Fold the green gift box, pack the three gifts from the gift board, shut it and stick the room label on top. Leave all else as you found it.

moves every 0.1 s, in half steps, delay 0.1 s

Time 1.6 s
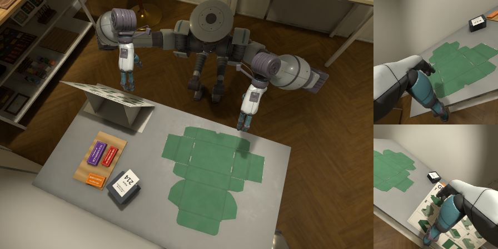C568 R426693394500600501477501403119t521486652i530630654m506630655e367712478 L557706347500600499523501597119t521514652i530370654m506370654e654717401

hold
R500498500 L500498500
R501492502e500498493 L500492500e494502494
R501482502e503496489 L501482502e494502490
R501476502e503488489 L499476503e489496490
R499470503e505480492 L501470502e489488493
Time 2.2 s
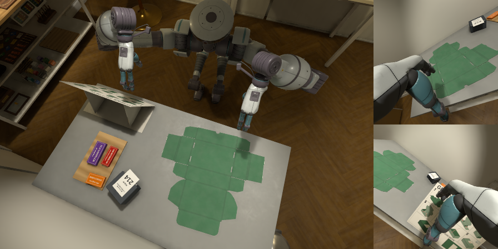C568 R426690394500600500477501403119t521486652i530630654m506630655e368711476 L557704348500600499523501597119t521514652i530370654m506370654e653717399

R501462502e506472494 L501460502e490478494
R499456503e507466496 L501456502e489472497
R501448502498500501500e508462493 L499448503e486468497
R501450502e507460496 L501450502e487466498
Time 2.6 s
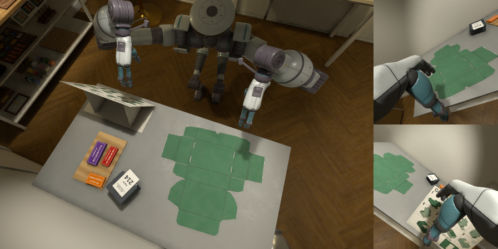C568 R426681395500600500476501403119t521486652i530630654m506630655e369704475 L557695348499600500523501597119t521514652i530370654m506370654e650711398

R500450500e507456500 L500450500497500499500e491462501
R500456500e505458504 L500458500e493464504
R500456500e505458504 L500456500e493462504
R500458500e503458505 L500456500e494460506
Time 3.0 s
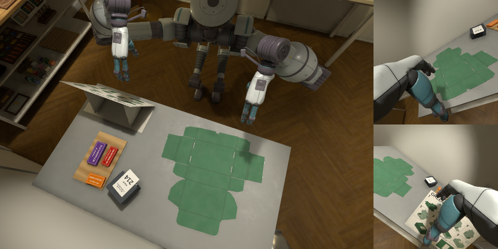C568 R426671395500600500477500403119t521486652i530630654m506630655e371694475 L557685348500600499523502597119t521514652i530370654m506370654e648703399

R500456500e504456507 L500456500e496460505
R500458500e504458507 L500458500e496460505
R500460500e505462504 L500460500e495464503
R500466500e504466502 L498466501e495468503
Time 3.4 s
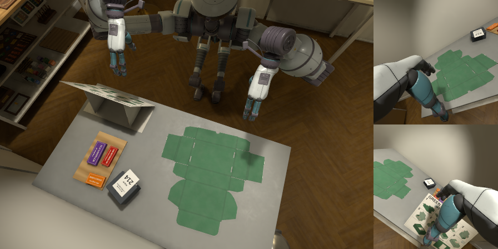C568 R426662395500600500477500403119t521486652i530630654m506630655e372685476 L557675348500600498523502597119t521514652i530370654m506370654e647695400

R500462500e504462502 L497462499e495466503
R500456500e505456504 L500456500e495460503
R500452500e505454504 L503452501e493460504
R500452500e505454504 L502454499e493460504
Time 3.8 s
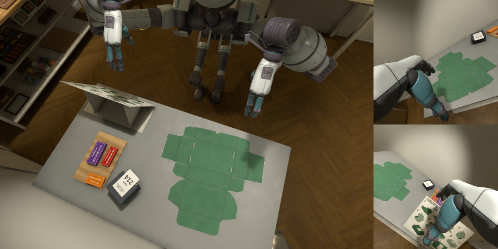C568 R426653395500600500477500403119t521486652i530630654m506630655e373677477 L557666348500600499523501597119t521514652i530370654m506370654e646687400

R501454497e505456501 L499454498e492460502
R501458497e504458502 L499458498e495460503
R500456500e503458505 L499456498e494460501
R498454501e504458502 L500454500e492460502
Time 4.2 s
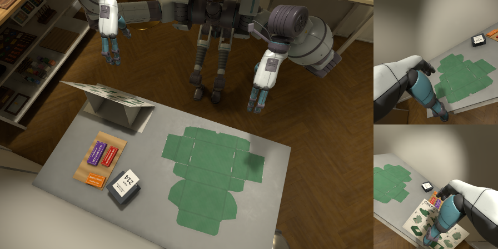C568 R426643395500600500477500403119t521486652i530630654m506630655e374667477 L557657348500600499523501597119t521514652i530370654m506370654e645678401

R500452500e505456501 L498452501e491460501
R500460500e504460502 L500462500e494466501
R502460499e504462502 L500462500e494466501
R501464497e503466501 L500462500e496466500
